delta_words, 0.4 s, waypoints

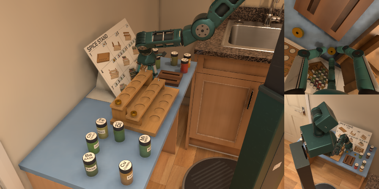R 10 650 1080, 1 100 0, -23 0 -97, 34, tips 0 -25 152, 22 13 153, -22 13 152. Base. Camera 680, -2 57 82, 100 3 0

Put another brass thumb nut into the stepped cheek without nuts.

R down 16 tipaway 0 close 1t500500500i500500500m500500501 B500500500
